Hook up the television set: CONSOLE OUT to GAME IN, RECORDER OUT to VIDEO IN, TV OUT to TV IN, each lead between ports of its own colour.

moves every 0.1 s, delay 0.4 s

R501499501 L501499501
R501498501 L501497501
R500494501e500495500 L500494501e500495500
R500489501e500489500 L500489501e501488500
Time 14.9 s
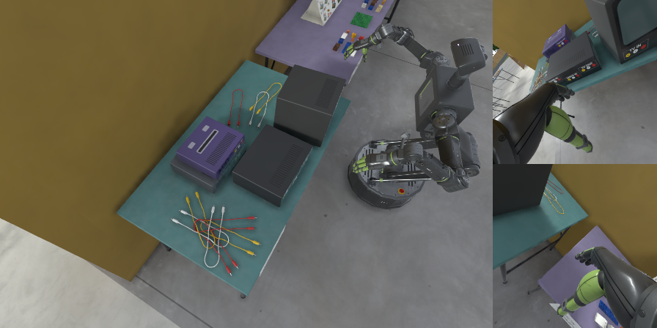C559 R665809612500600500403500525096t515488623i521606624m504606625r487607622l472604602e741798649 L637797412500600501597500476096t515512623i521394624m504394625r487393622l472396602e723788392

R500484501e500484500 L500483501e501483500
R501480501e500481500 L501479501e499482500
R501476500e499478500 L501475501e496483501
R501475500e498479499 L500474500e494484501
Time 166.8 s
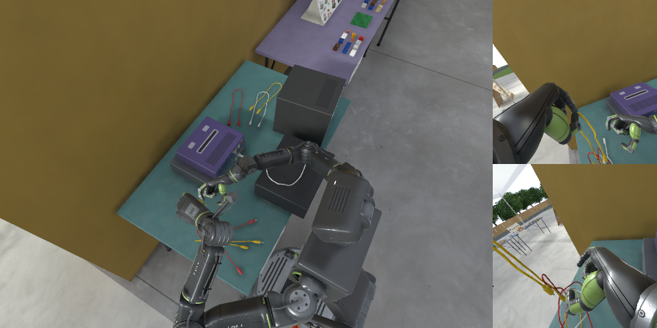C559 R461784366470550419406500534034t515513609i516580610m506544574r490540566l479540560e568781423 L457730344493588547584531455000t517461607i519449609m507455563r490456556l478458550e460742252

hold
hold
hold
hold
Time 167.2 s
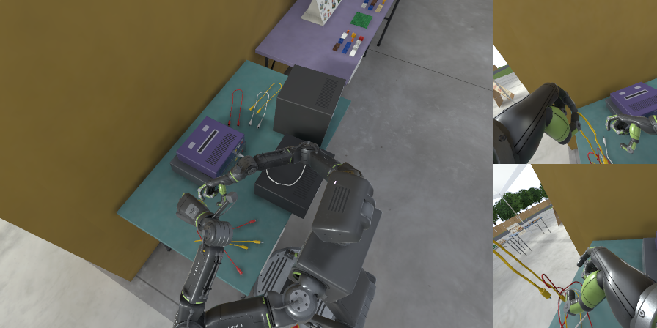C559 R461784366470550419406500534034t515513609i516580610m506544574r490540566l479540560e568781423 L457730344493588547584531455000t517461607i519449609m507455563r490456556l478458550e460742252

hold
hold
hold
hold
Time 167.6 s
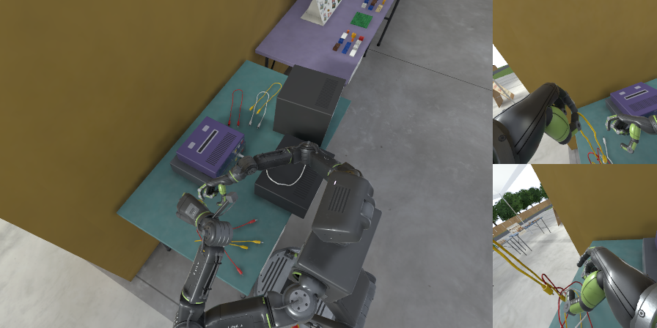C559 R461784366470550419406500534034t515513609i516580610m506544574r490540566l479540560e568781423 L457730344493588547584531455000t517461607i519449609m507455563r490456556l478458550e460742252

hold
hold
hold
hold
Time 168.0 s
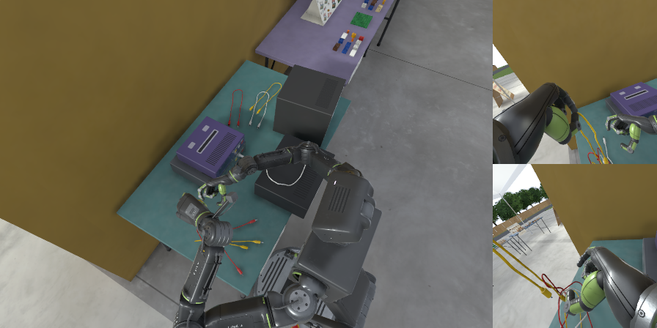C559 R461784366470550419406500534034t515513609i516580610m506544574r490540566l479540560e568781423 L457730344493588547584531455000t517461607i519449609m507455563r490456556l478458550e460742252

hold
hold
hold
hold
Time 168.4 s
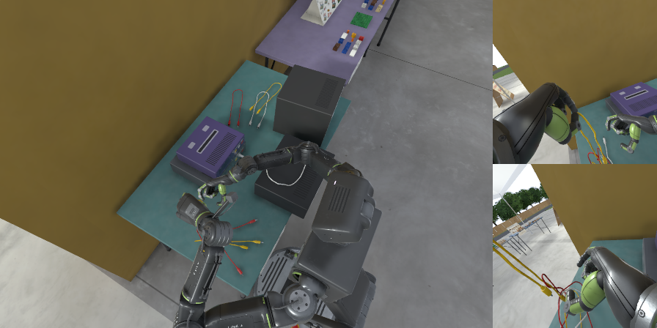C559 R461784366470550419406500534034t515513609i516580610m506544574r490540566l479540560e568781423 L457730344493588547584531455000t517461607i519449609m507455563r490456556l478458550e460742252

hold
hold
hold
hold
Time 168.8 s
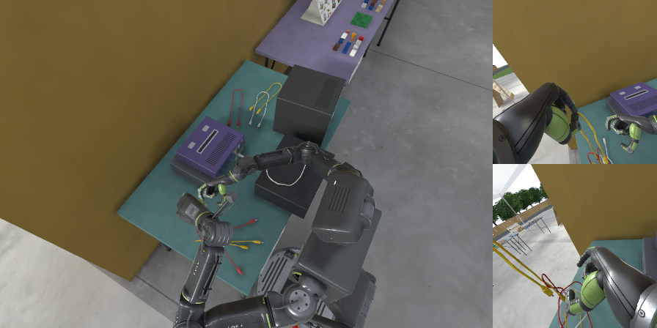C559 R461784366470550419406500534034t515513609i516580610m506544574r490540566l479540560e568781423 L457730344493588547584531455000t517461607i519449609m507455563r490456556l478458550e460742252

hold
hold
hold
hold
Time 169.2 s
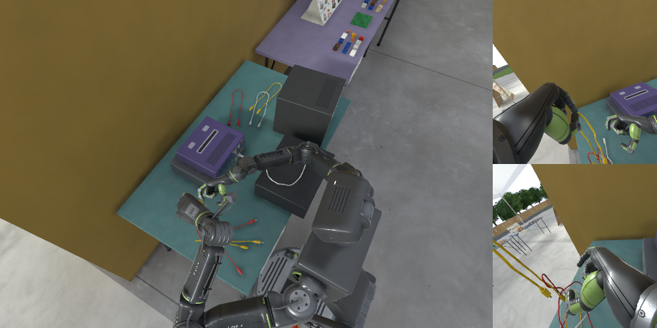C559 R461784366470550419406500534034t515513609i516580610m506544574r490540566l479540560e568781423 L457730344493588547584531455000t517461607i519449609m507455563r490456556l478458550e460742252

hold
hold
hold
hold
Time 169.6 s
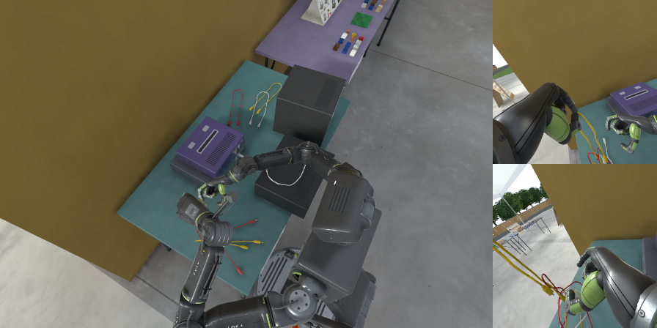C559 R461784366470550419406500534034t515513609i516580610m506544574r490540566l479540560e568781423 L457730344493588547584531455000t517461607i519449609m507455563r490456556l478458550e460742252

hold
hold
hold
hold
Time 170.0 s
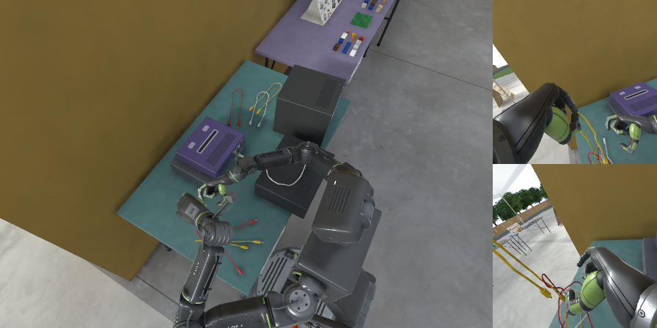C559 R461784366470550419406500534034t515513609i516580610m506544574r490540566l479540560e568781423 L457730344493588547584531455000t517461607i519449609m507455563r490456556l478458550e460742252

hold
R503499491500503499500
R505499482501506499500
R504500473502507499500
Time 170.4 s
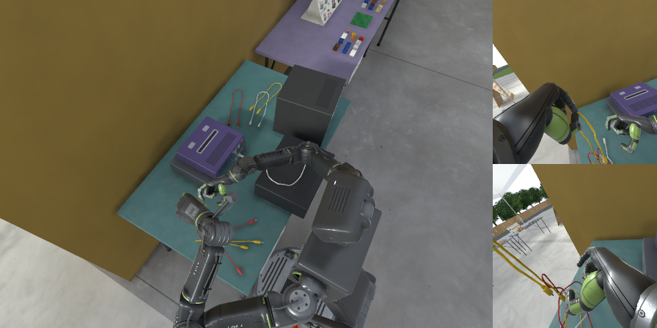C559 R461784366470550419406500534034t515513609i516580610m506544574r490540566l479540560e568781423 L457730344493588547584531455000t517461607i519449609m507455563r490456556l478458550e460742252

R502499468502508499500
R498500467501508500500e483516476
R493500470501508500500
R490500473500507500500
